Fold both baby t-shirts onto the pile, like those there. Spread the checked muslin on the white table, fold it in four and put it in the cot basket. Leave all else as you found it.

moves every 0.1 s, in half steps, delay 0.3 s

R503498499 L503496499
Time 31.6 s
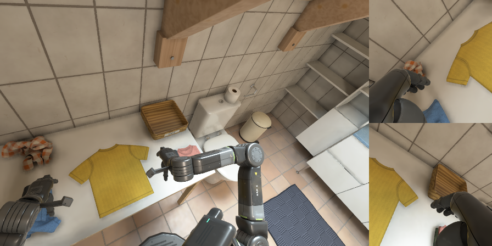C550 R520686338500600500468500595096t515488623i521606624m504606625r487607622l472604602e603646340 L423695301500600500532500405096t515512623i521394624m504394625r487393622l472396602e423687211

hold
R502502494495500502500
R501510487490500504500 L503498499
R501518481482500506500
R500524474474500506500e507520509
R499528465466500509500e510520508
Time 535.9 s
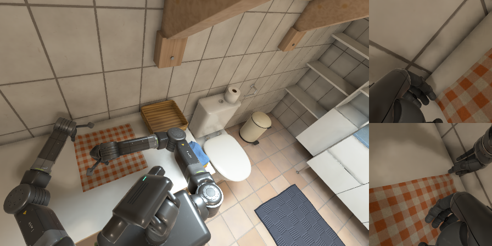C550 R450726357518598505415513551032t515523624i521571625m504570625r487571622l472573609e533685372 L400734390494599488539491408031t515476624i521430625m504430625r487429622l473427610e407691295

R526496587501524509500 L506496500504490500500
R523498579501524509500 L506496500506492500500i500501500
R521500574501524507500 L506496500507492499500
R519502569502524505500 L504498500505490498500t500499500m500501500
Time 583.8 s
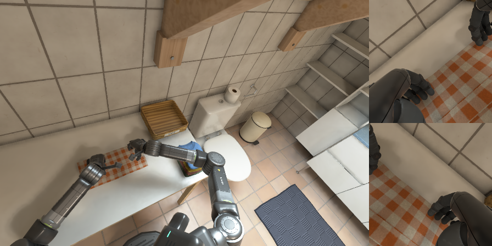C550 R484737375491599495437498578062t515510624i521586625m504587625r488587622l474584611e584692349 L449737351509599506537502407050t515485624i521419626m504419625r487420622l473418610e419703255

R508500486502508496500t500504500i500495500m500495500r500495500l499509497 L488500478498490506500i500505500m500505500
R509500489502508494500t500504500i500495500m500495500r500495500l499511499 L489500480498490506500t500497500i500505500m500505500r500504500l500504500
R506500490504506495500t500504500i500495500m500495500r500495500 L491500481498490504500t500499500i500501500m500501500l500502500
R506500490503506497500t500504500i500495500m500495500r500495500 L490502483498492504500t500495499i500503499m500502499r500503500l500502500e494494493
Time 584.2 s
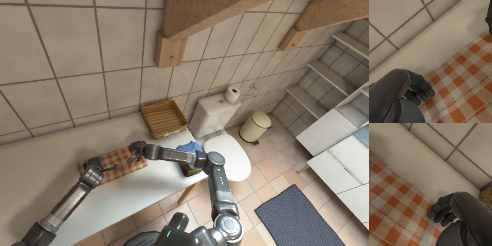C550 R486738373493600499442497582050t515515624i521579625m504580625r488580622l473579610e584693349 L446738346505600505545502410042t515480624i521423626m504423625r487425622l472423609e417704252

R506500490t500503500i500495500m500495500r500495500 L491500485498492504500t500499500i500503500m500503500
R506500492501504498500t500503500m500496500 L493498486498494504500t500499500i500502500m500501500l500501500
Rt500503500 Lt500495499i500503500m500502500
Rt500501500i500498500 Lt500501500i500501500m500501500
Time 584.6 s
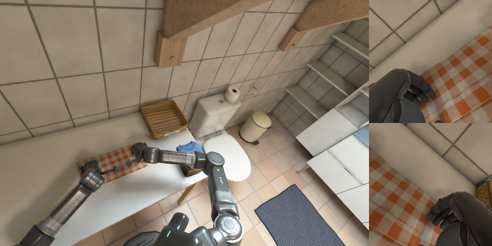C550 R488738371496600501446497584040t515519624i521574625m504575625r488574622l472590609e583693349 L444739343502600504550502413037t515478624i521426625m504426625r487428622l472426609e417704251

Rt500506499i500496499m500498499 Lt500496500i500503500m500502500
Rt500499500i500499500m501500500l500496500 Lt500502501i500499500
R501498498t500503500i500499500m500499500l500490500 Li500499500
R501506498t500499500i500501500m500501500l500497500 L501506498i500499500
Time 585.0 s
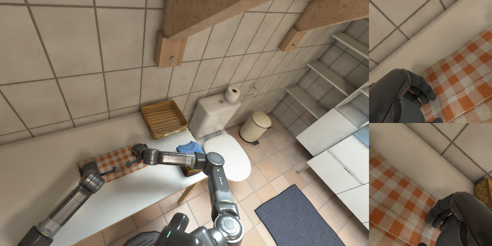C550 R488739370497600501447497585033t515522624i521570625m504571625r488571622l472590609e583693349 L443739341500600503552503415031t515475624i521430625m504428625r487429622l472427609e416703250

R501514498i500502500l500490500 L501512498
R501516498t500499500 L501516498
R500512500 L501512498
R500508500l500496500 L502510496
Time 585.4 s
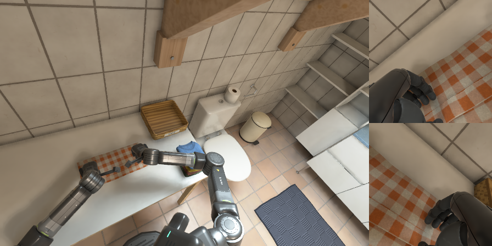C550 R488739370497600501447497585030t515524624i521568625m504570625r488571622l472583609e583693349 L443739342500600503552503415032t515476625i521430625m504429625r487429622l472427609e416703250

R501504498t500501500i500498500m500498500r500498500l500498500 L502506496t500498500i500502500m500502500r500502500l500502500
R502500496i500499500m500500501r500495500l500493500 Lt500495499m500501500
R502498494t500506499i500497499m500499500 L503498497t500497500m500502500r500503500l500502500
R504498495t500503500i500498500m500497500r500498500l500497500 L504498495502500501500t500497500r500505500l500506500
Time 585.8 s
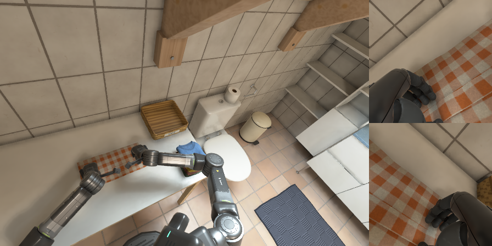C550 R488742371497600501447498585032t515523624i521570625m504571625r488571622l472575609e583695348 L443742341500600503552502415032t515476625i521430625m504429625r487429622l472427609e417705250

R504498495502500501500t500501500i500499500m500499500r500497500l500497500 L504498495t500494499i500503500m500502500r500505500
R504498495504500502500t500498501m500499500r500499500l500499500 L502496494502500501500t501489497i500506499m500503499r500504500l500505500
R502498494506500502500t500499500i500501500r500497500l501497500 L502496494503498503500t501488497i500507499m500504499r500503500l500503500
R502496494507500503500t500505500i500498500m500498500 L502496494508498506500
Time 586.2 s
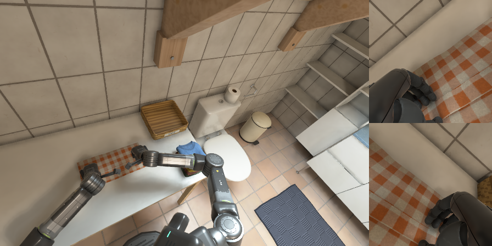C550 R489743370497600501447497585026t515527623i521568625m504569625r488567622l472569609e583695348 L443743341500600503552503415026t515473624i521432625m504431625r487433622l472430609e417705249

R504496495510502506500t499500500i500500501m500499500r500501500l501500500 L504496495512500507500i500503499m500503500r500502500l500502500
R504496495514502508500t500504500i500498500m500499500r500499500l500499500 L502496494514500508500t499500500r500503500l500502500
R504496495516500509500t500500501i500499500m500498500r500501500l500501500 L502496494516500509500m500502500l500502500
R503496493519498512500t500501500m500499500r500497500l500498500 L505496493519500512500
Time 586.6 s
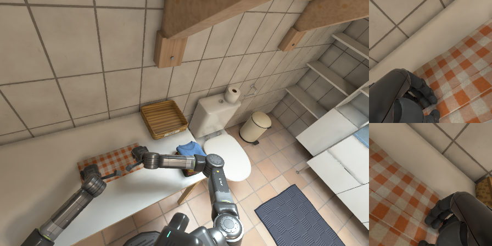C550 R489743369495600505447494585026t515527624i521568625m504568625r488564622l473566609e584696348 L444742340498600506553507415009t516461622i521438624m504435624r487437622l472436609e417706248

R503496493521500513500t500505499i500496500m500498500r500497500l500497500 L506496492521500513500t500501501i500500501l500501500
R504496491521500513500t500501500i500501500m500501500r500499500l500499500e516512492 L505496493521500513500t500502501
R505496493521500513500t500505499i500498500m500499500r500499500l500499500e516510494 L502496494521500513500t500502501r500501500l500501500
R504496495521500513500t500498501m500498500r500503500l500503500 L503498493521502513500t500503501i500499500r500502500l500502500
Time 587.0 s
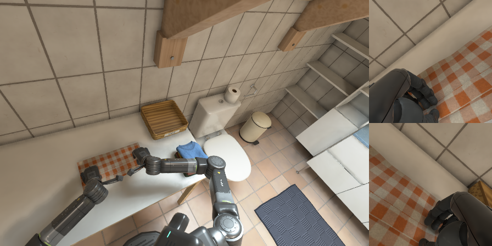C550 R489742369487598518449478583022t515529624i521566625m504566625r488563622l473565609e588699346 L444742340490598519551522417007t516461622i521440624m504438624r487440622l472438609e417709244

R502498494519500512500t500502500i500497500m500499500r500498500l500498500 L503498493520500510500t499508502i500496501m500498501r500495500l501495500
R502496496512500507500t500497500i500499500m500499500r500502500l500502500 L503496497512500507500
R502498496506500502500t500498500 Lm500499501
Ri500501500
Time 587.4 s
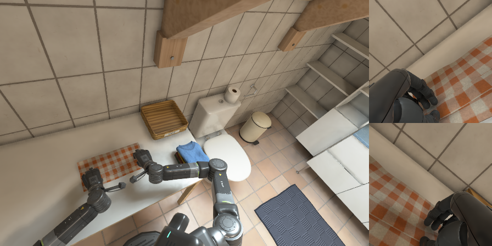C550 R490741368480593530451464579017t515532624i521564625m504565625r488562622l473564610e591701345 L444741339482593532549537421009t516463623i521440625m504438624r487441622l472439609e417711240

hold
hold
hold
hold
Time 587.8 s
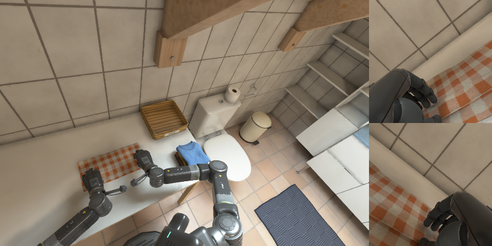C550 R490741368476591535452458577019t515530624i521563625m504564625r488564622l473566610e592703344 L444741339479591537547542423019t514470624i521436626m504436625r487436622l473434609e417712239

R499498502t500498500i500502500m500502500r500503500l500503500 L500496500t501503500i500498500m500497500r500498500l500498500
R498496504498500499500t500497500i500503500m500503500 L497496503
R498496506496500498500t500495500i500505500m500504500r500505500l500505500 L496496505497500497500t500505500i500496500m500495500r500495500l500495500
R496496505491500496500t500497500i500503500m500502500r500502500l500502500 L496496505492500494500t500502500i500498500m500498500r500498500l500498500e495486511
R495496507486500492500t500496500i500504500m500504500r500504500l500504500 L498496506486500492500t500504500i500496500m500496500r500496500l500496500
R495498507481500488500 L497498507480500490500i500497500
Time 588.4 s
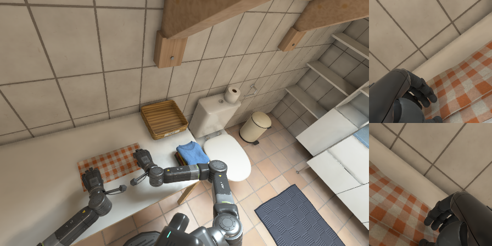C550 R489741369477591534452459577024t515528624i521566625m504566625r488567622l473569610e591703344 L444741340479591536548542423023t515472624i521434626m504434625r487434622l473432609e417712239

R497500507478500486500 L495502507478500486500
R496502505478500486500 L495500507478500486500
R498502504476500485500 L497502503476500485500
R499502502476500485500 L498502504476500485500
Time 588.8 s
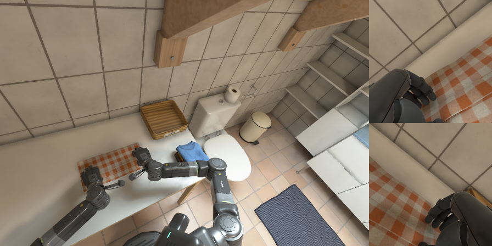C550 R489741370483596524450471581032t515524624i521570625m504571625r488571622l472573610e589700346 L443741341486596526550530419031t515476624i521430626m504430625r487429622l473428609e417710243

R499500502479500487500 L499502502479500487500
R497500501485500489500 L499500502485500489500
L500498500492500494500
hold
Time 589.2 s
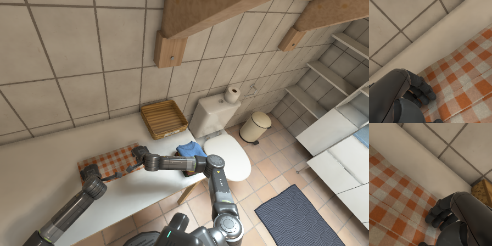C550 R488742370493600507448490585033t515523624i521571625m504571625r488571622l472573610e585696348 L443742342496600509552510415032t515477624i521430626m504429625r487429622l473427609e417707247

R503498499500500500500
hold
hold
R501492498t500499500
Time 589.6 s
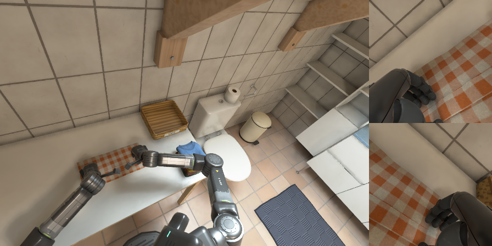C550 R488742371497600502448496585033t515523624i521571625m504571625r488571622l472573610e583695348 L443742342500600504552503415032t515477624i521430626m504429625r487429622l473427609e417706250

R501486498i500501500m500501500r500501500l500501500e500488504
R503480499
R503478499t500498500i500502500m500502500r500502500l500502500
R504482500498500499500
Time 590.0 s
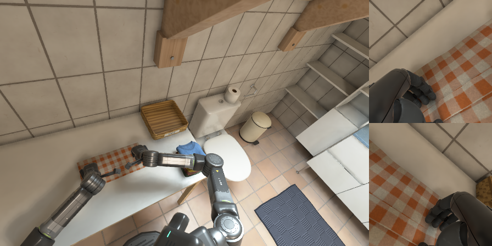C550 R488741371497600502448496585033t515523624i521571625m504571625r488572622l472573610e583694349 L443742342500600504552503415032t515477624i521430626m504429625r487429622l473427609e417706250

R506486502497500497500t500497500i500503500m500503500r500503499l500503500
R509490504496502494500t500496500i500503500m500503500r500503499l500503500
R510490506495502491500
R515492506494502489500t500495500i500504500m500504500r500504500l500504500
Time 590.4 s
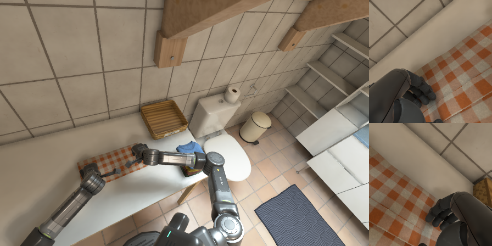C550 R489738371497600501448497585037t515521624i521573625m504573625r488573622l472575610e583693349 L443742342500600504552503415032t515477624i521430626m504429625r487429622l473427609e417706250

R518494508494502489500t501498500i500502500m500502500r500502500l500503500
R522496509494502489500t501495500i500505500m500505500r500505500l500505500
R526494511494502489500t500498500i500502500m500502500r500502500l500502500
R526494511494502489500t500495500i500505500m500505500r500505500l500504500
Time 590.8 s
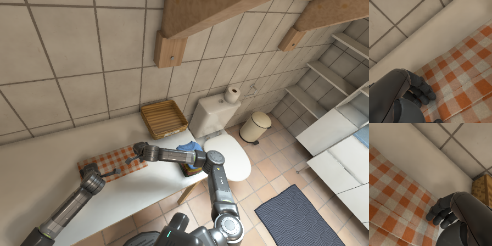C550 R492737372504600498449504586045t514517624i521577625m504577625r488577621l472579610e582690350 L443742342500600504552503415032t515477624i521430626m504429625r487429622l473427609e417706250

R526496511495502491500t500498500i500502500m500502500r500502500l500502500
R524498510495502491500t500496500i500504500m500504500r500504500l500504500
R520498509496502494500
R512498503
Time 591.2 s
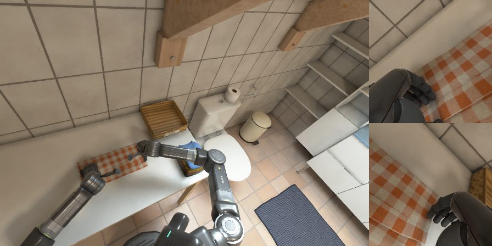C550 R497737374512599493451512586053t515513624i521581625m504581625r488582621l472584610e583689351 L443742342500600504552503415032t515477624i521430626m504429625r487429622l473427609e417706250

Ri500501500
R501498498
hold
hold
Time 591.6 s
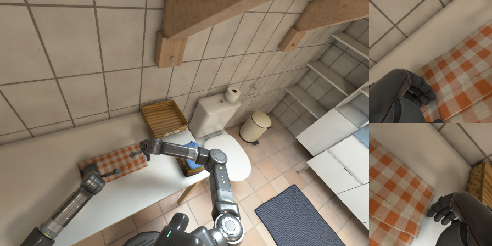C550 R500737376515598491452515586059t515510624i521584625m504584625r487584621l472587610e584688351 L443742342500600504552503415032t515477624i521430626m504429625r487429622l473427609e417706250

R498498495 L501492498e495492502
R496498494 L501488498
R493498491 L501482498
R493496491 L502482496
R490498487 L502484496
R489498485502500501500t500501500r500499500l500499500 L502488496t500502500i500498500m500499500r500498499l500498500
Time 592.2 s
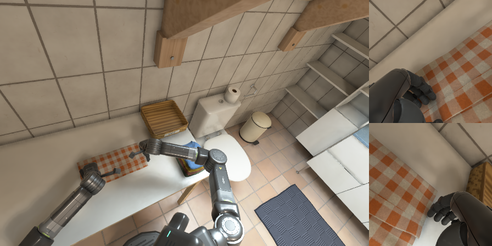C550 R500737375515598491452515586059t515510624i521584625m504584625r487584621l472587610e584688351 L443741341500600504552503415032t515477624i521430626m504429625r487429622l473427609e416704250

R489498480504498506500i500499500m500499500l500500499 L504492495
R487498479505496513500t500503500i500497500m500497500r500498500l500499499e512504498 L505494493501498498500t500502500i500498500m500498500r500498500l500498500
R488500478508494516500t500505500i500498500m500499500l500498500e517506496 L508496490503496499500t500502500i500498500m500498500r500498500l500498500
R488502478508494516500t500502500i500498500m500498500r500498500 L509498489t500502500m500498500r500498500l500498500
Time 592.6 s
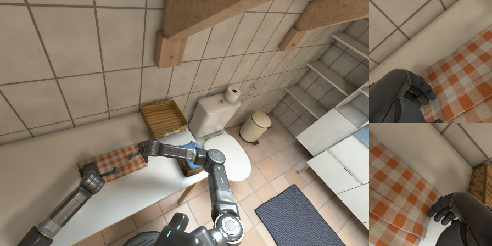C550 R498737373514599491452514587059t515510624i521584625m504584625r487584621l472586610e582688351 L443739341500600504552503415034t515478624i521429626m504429626r487428622l473426609e416703250

R486504477506494516500t500503500i500498500r500498500l500497500 L510498487500498500500t500502500i500498500m500498500r500498500l500498500
R486504477507494514500t500507500i500496500m500497500r500497500 L509498489501498498500t500502500i500498500m500498500r500498500l500498500
R487502479506496511500t500501500i500499500m500499500 L508498490501498498500
R489502480504496510500t500505500i500497500m500498500 L506500490500498500500
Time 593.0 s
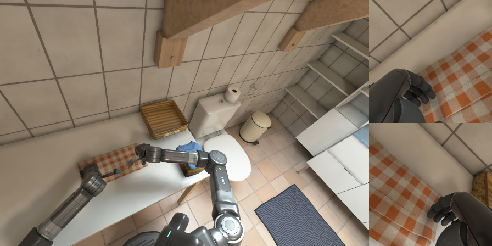C550 R494737369503600497447504585053t515513624i521582625m504582625r488582621l472584609e585690350 L444738339500600505554504416038t515480624i521426626m504426626r487426621l473424609e416704249

Rt500497500i500501500 L506498492
Ri500501500
R501496498i500501500
hold
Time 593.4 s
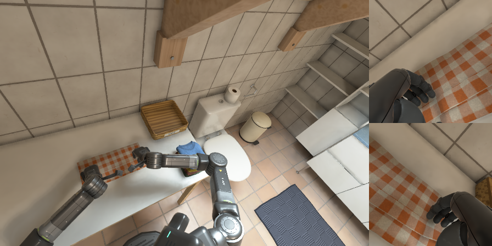C550 R491738365495600501445497583047t515518624i521579625m504580625r488580621l472582609e587693349 L446738338501600505555504417041t515481624i521425626m504425626r487424621l473422609e416705249

R501498498 L500500500
R500506500 L500506500
R500516500 L500514500
R501520498 L500518500
R501516498 L501516498
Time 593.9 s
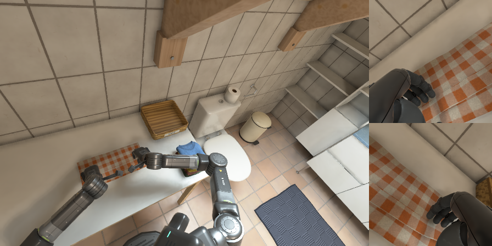C550 R491738365495600501445497583050t515515624i521580625m504579625r488580621l472582609e587693349 L446739338501600505555504417041t515481624i521425626m504425626r487424621l473422609e416705249

R501510498 L501510498
R501504498t500501500r500499500l500498500 L501504498t500499500i500501500m500501500r500501500l500501500
R502500496t500505500i500497500m500499500r500494500l500494500 L501500498i500502500
Rt500502500i500498500m500498500r500498500l500497500 L503500497t500498500i500503500m500503500r500503500l500502500
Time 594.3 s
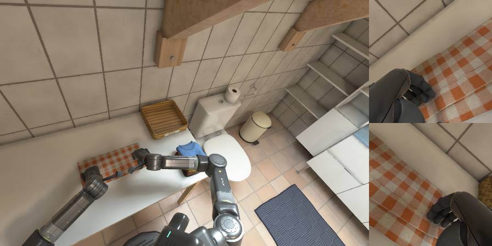C550 R491742365495600501445497583050t515515624i521580625m504579625r488580621l472582609e587695348 L446742338501600505555504417041t515481624i521425626m504425626r487424621l473422609e417706248

R504498495t500503500m500499500r500495500l500496500 L504500495t501495499m500502499r500506500l500506500
R504498495t500507499i500496499m500497499l500496500 Lt501490498i500505499m500503499r500506500l500506500
R504498495t501512498i500493499m500496499r500496500 L502498494t501487498i500507499m500504499r500505500l500505500
Rt501512498m500495499 L502498494
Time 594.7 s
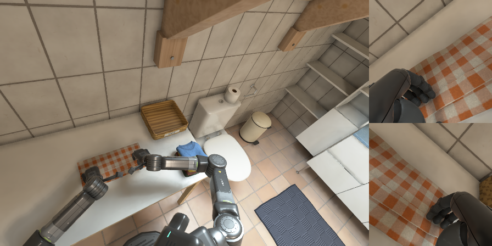C550 R491743365495600501445497583046t515517624i521578625m504579625r488576621l472578609e587695348 L446743338501600505555504417039t515480624i521426626m504426626r487425621l473423609e417707248

R502498494t501509499i500495500m500496500r500497500l501498500 L502498494502500501500t500493499i499505499m500503500r500503500l500503500
R502498494t499494502i500500501m500500501r500500501l501500500 L502498494t500498500m500503500r500503500l500504500
R502498494t499494502r500498500l500498500 L502498494t499508502i500498501m500499501r500499500l500499500
R503498497i500500501m500498501r500499500l500499500 Lt500504502i500499501m500499501r500502500l500502500
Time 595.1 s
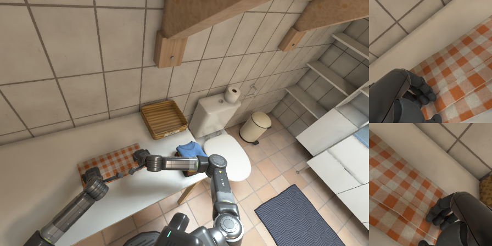C550 R492743364495600501445497583031t516528623i521572624m504575624r488572621l472574609e588695348 L447743337501600505555504417022t516468622i521433625m504430624r487432621l473430609e417707247

R503498497t500501500i500499500m500499500r500496500l500496500 L503498497t499505502m500501501r500499500l500499500
R502498494502500501500t500507498i500496499m500498499 L504498495t500499500m500501500r500503500l500503500
R502500494t501513497i500494498m500497499r500497500l500497500 L504498495502500501500t500493498i500504499m500503499r500503500l500503500
R502500494t500509498i500496499r500498500l500498500 L502498494t501488497i500506499m500504499r500504500l500504500
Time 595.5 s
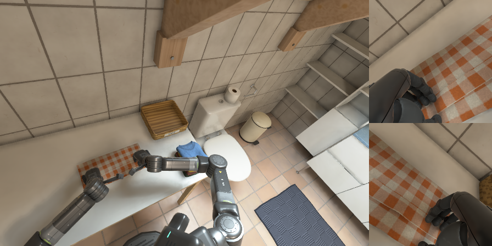C550 R492743363495600501445497583033t515524624i521571626m504574625r488571622l472573609e588695348 L447743336500600506555505417024t515471624i521433625m504431625r487433621l472431609e417707247

R502498494t500496502i500500501m500496501r500500499l500501500 L502498494t501489497i500506499
R502498494t499493502i500500501m500496500r500499500l500499500 L502498494502500501500
R504498495m500496501 L502498494t500496499i500503499m500502499r500502500l500502500
Rt500502500m500500499r500496500l500496500 Lt499509503i500498501m500503501r500499500l500499500
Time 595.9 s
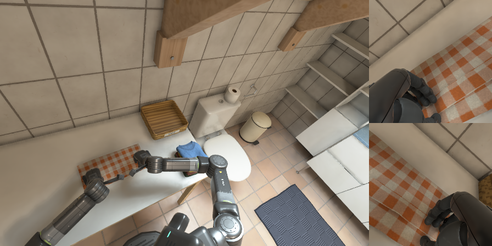C550 R493743363495600501445496583019t516535622i521566624m504571625r488567622l472569609e588696347 L448743336500600507555506417015t515465623i521437624m504433625r487437621l472435609e417707246

R502498496t501508498i500497499m500500499 L502498496t499507503m500500501r500502500l500502500
Rt501513497i500495499m500498499l500497500 Lt499508503m500500501r500499500l500499500
Rr500499500 Lt500502501r500502500l500502500
Rt499492502i500502501m500500501r500503500l500503500 Lt501495499i500502500m500502500r500503500l500503500
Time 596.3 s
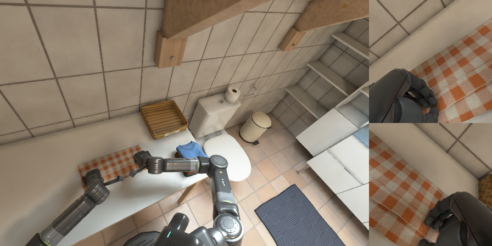C550 R493743362495600502445496583023t515528624i521566625m504568625r488566622l472568609e589696347 L448743335500600507555506417006t516460621i521441624m504436624r487439621l472437609e417708246

R501498498502500501500m500499501 Lt501490497i500505499m500504499
Rt499490502 Lt501492498i500504499m500503499
R501494498 L500494500t500498499i500501499r501500500l500499500
R500488500m500499500r500499500l500499500 L500488500t499507502i500497501m500499501r500497500l500496500
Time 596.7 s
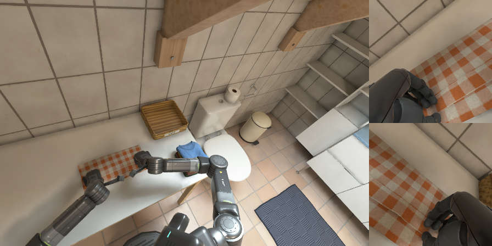C550 R493743362495600501445496583011t516538622i521562624m504566625r488564621l472566609e589696347 L448743335499600507555506417013t515466624i521439625m504436625r487440622l472438609e417708246

R500484500m500499500r500499500 L500482500t499511502i500495501m500498501r500495500l500495500
R500482500r500498500l500498500 L500482500t499510502i500495501m500497501r500495500l500495500
R500482500t501504499i500498499r500495500l500494500e498486506 L502482501
R499482502t500501500i500499500m500499500r500499500l500499500 L501484503r500498500
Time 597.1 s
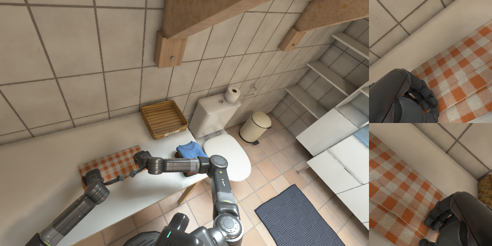C550 R493742362495600502445495583022t515529624i521565625m504565625r488566621l472568609e589695348 L448741335499600507555506417008t515462623i521440625m504439625r488440621l472438609e417707246

R498486504498498499500t500502500i500499500r500501500 L498486504498502499500
R497490507495498496500t500505499i500497499m500498499 L495490507496506500500t500501500i500499500
R488492519492494492500t501511497i500494498m500497499 L488492519490512498500e494478515
R481494531491490490500t500498500i500501500m500501500 L482494532484518496500
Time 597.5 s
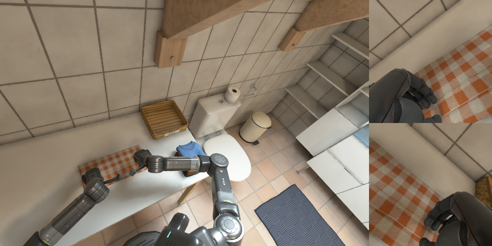C550 R493739363495600502445495583019t515531623i521564625m504565625r488562621l472564609e589693348 L448739335500600507555506417018t515470624i521436625m504436626r488436621l472434609e416706247

R474494541488488488500t500494502m500501501 L474494546483522495500
R471494549488488488500 L471496553483522493500
R471494549488488486500i500501501 L469496552483520493500
R473496543490488487500 L474494547483522495500
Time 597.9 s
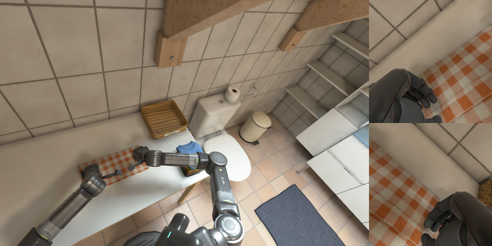C550 R491738366500600497441502581009t516537622i521560624m504563624r488565621l472566609e585691350 L445737339501600500549500413020t515471624i521436625m504436626r488435621l472434609e416702250

R481496529491488490500 L482496532484520496500
R489498517492490492500 L490496518488516497500
R495502507495494496500 L497502507494508498500
R500508500 L499508502498504499500
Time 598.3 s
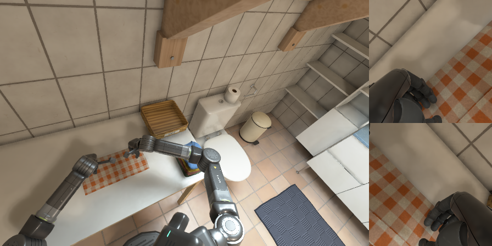C550 R485737376510599488435515575020t515529625i521564625m504564626r488565621l472566609e575688351 L440737349505599486534486407020t515471624i521436625m504436626r488435621l472434609e418697259

R501514498 L501514498
R501516498 L501516498
R501514498 L501516498
R503514499 L501514498
